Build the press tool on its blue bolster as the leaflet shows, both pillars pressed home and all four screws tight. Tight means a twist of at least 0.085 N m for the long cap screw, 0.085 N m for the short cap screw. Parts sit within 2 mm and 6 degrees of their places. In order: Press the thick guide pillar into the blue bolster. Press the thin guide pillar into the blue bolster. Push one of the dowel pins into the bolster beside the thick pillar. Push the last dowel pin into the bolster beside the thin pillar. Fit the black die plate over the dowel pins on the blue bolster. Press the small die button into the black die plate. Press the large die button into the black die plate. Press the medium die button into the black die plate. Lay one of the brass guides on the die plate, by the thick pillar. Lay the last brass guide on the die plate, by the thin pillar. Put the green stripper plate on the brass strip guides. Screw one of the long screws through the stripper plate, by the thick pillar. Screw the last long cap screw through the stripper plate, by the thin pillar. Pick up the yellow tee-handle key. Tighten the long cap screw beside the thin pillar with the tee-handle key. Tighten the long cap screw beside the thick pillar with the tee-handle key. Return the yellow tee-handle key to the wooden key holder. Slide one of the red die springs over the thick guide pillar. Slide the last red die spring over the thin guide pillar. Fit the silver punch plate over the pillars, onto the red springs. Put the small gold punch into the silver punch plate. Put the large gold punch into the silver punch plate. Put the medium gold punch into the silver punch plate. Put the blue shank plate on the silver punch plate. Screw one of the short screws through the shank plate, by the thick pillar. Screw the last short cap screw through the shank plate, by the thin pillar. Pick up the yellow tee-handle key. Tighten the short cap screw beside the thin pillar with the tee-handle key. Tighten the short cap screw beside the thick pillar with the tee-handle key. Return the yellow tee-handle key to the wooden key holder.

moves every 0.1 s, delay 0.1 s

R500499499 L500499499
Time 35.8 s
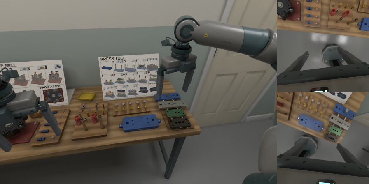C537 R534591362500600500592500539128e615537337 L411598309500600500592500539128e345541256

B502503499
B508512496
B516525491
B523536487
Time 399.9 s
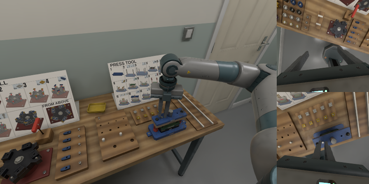C537 R526620356500600500600500510015e609561344 L371577265500600499568500573128e334542196

R501510499500434500500e499502500
R501510499500435500500
R501506499500435500500
R501502500500447500500
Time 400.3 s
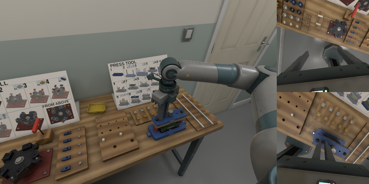C537 R526624357500600501561500579014e610563344 L371578265500600499568500573128e334542196

R501501497499468500500
hold
hold
hold
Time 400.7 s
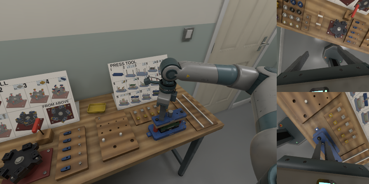C537 R526624356500600500536500593015e610563344 L371578265500600499568500573128e334543196

hold
R500499499500500500486
hold
hold
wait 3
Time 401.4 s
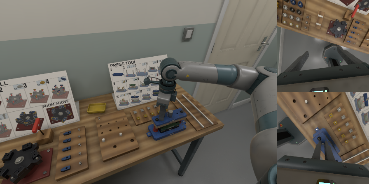C537 R526624356500600500537500593009e610563344 L371578265500600499568500573128e334542196

R501499499
hold
R501499499500512500500
R501499499500534500500
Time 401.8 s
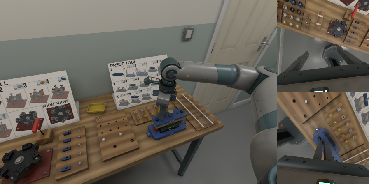C537 R526624356500600500537500593009e610563344 L371578265500600499568500573128e334542196

R501499499500553500500e498497501
R501499499500563500500
R501499499500565500500
R501499499500565500500
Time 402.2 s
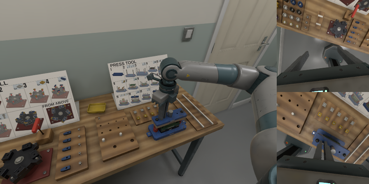C537 R526624356500600500586500552009e610563343 L371578265500600499568500573128e334542196

R500499499500565500500
R500499499500565499500
R500499499500566499500e498499502
R500499499500566500500
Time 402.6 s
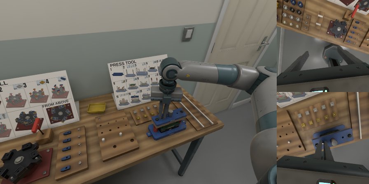C537 R526624356500600500596500473009e609563344 L371577265500600499568501573128e334542196

R500499499500566500500
R500499499500565500500
R500499499501565500500e498499501
R500499499501565500500
